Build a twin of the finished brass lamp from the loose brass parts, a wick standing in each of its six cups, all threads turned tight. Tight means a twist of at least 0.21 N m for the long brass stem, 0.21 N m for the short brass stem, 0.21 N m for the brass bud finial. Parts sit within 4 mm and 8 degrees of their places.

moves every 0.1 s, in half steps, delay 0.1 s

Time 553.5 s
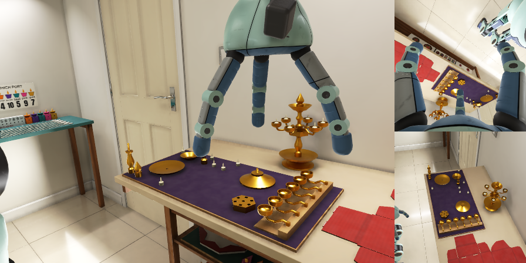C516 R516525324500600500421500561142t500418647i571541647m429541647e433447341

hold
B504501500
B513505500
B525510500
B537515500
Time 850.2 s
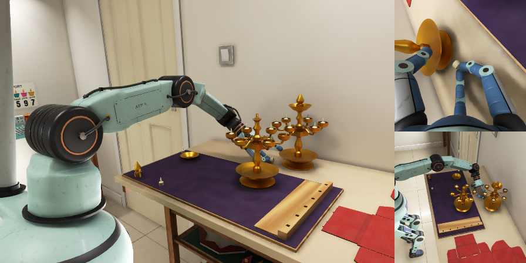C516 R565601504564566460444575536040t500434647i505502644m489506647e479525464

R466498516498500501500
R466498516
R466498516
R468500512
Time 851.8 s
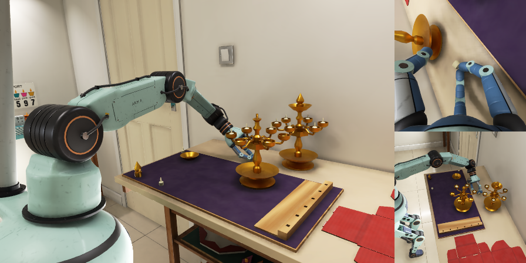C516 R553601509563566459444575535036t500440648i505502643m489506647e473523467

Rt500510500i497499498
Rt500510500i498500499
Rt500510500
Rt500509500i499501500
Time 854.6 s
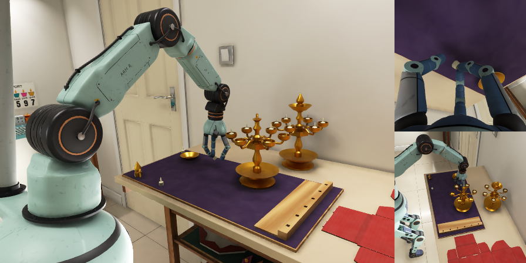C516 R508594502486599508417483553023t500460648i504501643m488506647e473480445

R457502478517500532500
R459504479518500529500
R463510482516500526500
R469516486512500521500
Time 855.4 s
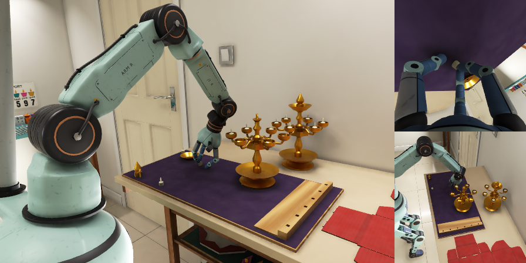C516 R497598497461589523425455548021t500462647i504501643m488506647e477480441

R496508500t500501501
Rt500502500i499501500m501500499
hold
Rt500500501m501500500
Rt500498501i499500499
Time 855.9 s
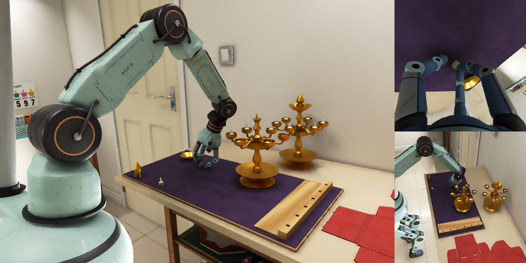C516 R497598497461589523425455548020t500464647i504502643m488507647e477480441

hold
hold
R495506503497500499500
R495508503496500495500
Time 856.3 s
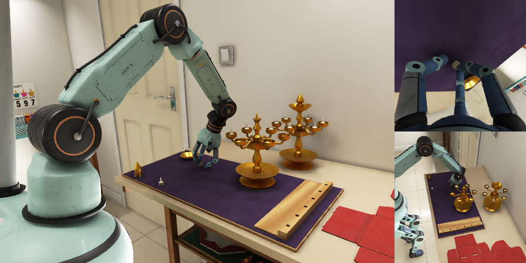C516 R497598497462590523424456548020t500464647i504501642m488507647e477480442

R493508503494500492500
R493508503494500492500
R495508503497500493500
R496508502497500495500
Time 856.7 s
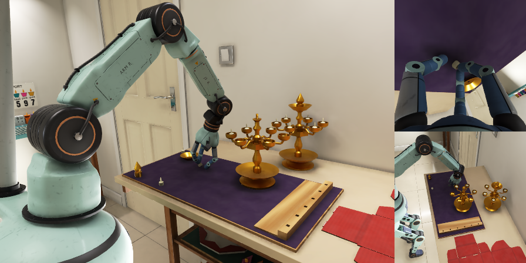C516 R496598497468593519422463550020t500464647i504501642m488507647e474478442

hold
R496506502498500501500
hold
R498506501
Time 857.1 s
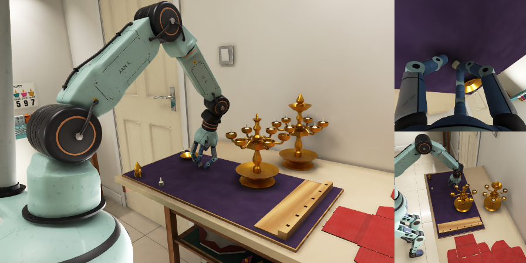C516 R496599498470594518421465551020t500464647i504501642m488507647e474478443

hold
Rt500499500m501500500
Ri501501500m499501500
Rt500497500i502501500m498501500
hold
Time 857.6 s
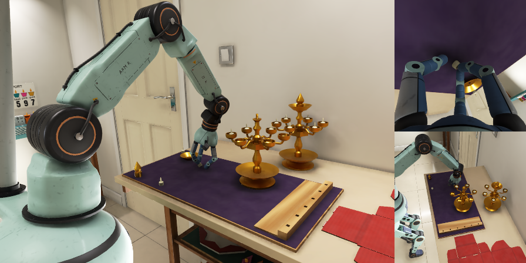C516 R496599498470594518421465550021t500464647i505502642m487507647e474478443

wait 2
Rt500497501
hold
Rt500496501
hold
Rt500495501
hold
Rt500494502
hold
R500502500t500490502i507504501m494503500
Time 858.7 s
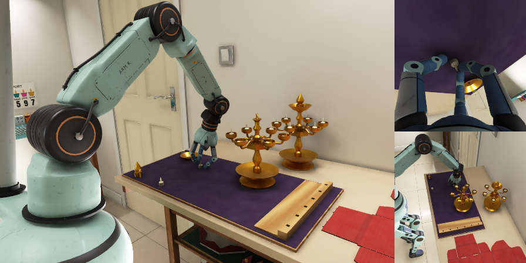C516 R496599498470594518421465550024t500463647i506502642m486508647e474478443

R500486500t500489501i517510503m487507500
R500470500500502500500i517511503m489507499
R502470499494510496500t500500499i513508503
R502482499488520492500t500509499i507505502
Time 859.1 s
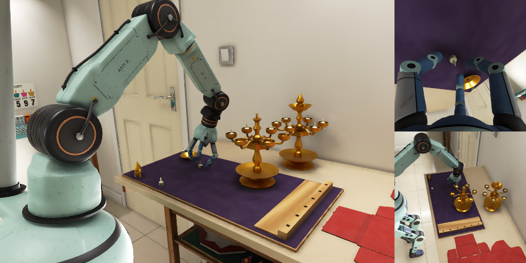C516 R496594497472594517422467554051t500453648i522512646m475514647e472475441

R501492502484526490500t500512499
R501498502483530488500t500512499
R501500502483532488500t500509499
R501500502485530487500
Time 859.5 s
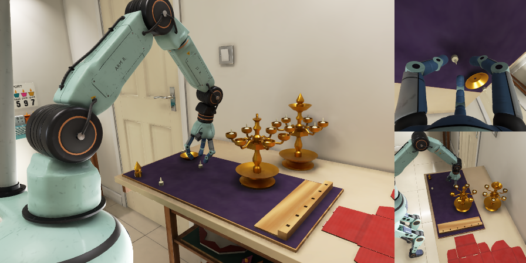C516 R496593497483598510434481573045t500468647i525515647m474515646e468473442

R501500502486532484500
R501500502486532484500t500501500
R501500502486532484500
R501500502489530485500
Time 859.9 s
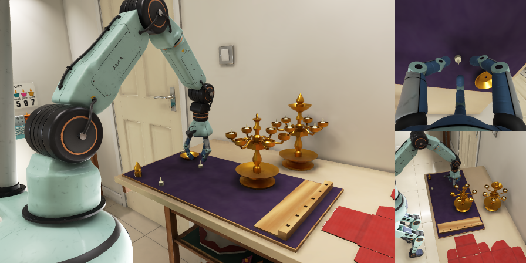C516 R497593498496600503453496588044t500470646i526515647m474515646e464472444

R500500500494518492500
R500500500498508496500
hold
hold
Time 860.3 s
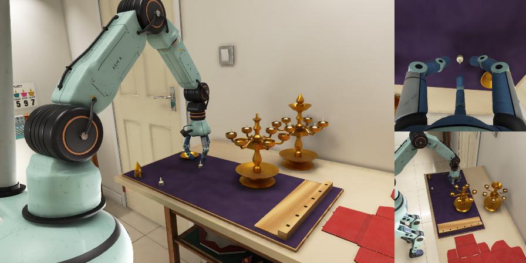C516 R497593498500600500461500592044t500470646i526515647m474515646e463472444

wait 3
R501512497t500504500i495497500m504498500
R501524497499498498500
R499526498t500504500i495497500m504498500
R500520500t500504500i495497500m504498500
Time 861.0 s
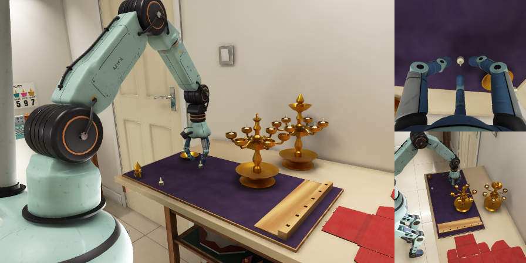C516 R498596497501600500460500592036t500474646i522513647m477514646e464474446

R500510500t500504500i495497500m504497500
R500504500t500504500i495497499m504497500
Rt500504500i495497499m504497500
Rt500504500i495497500m504498500
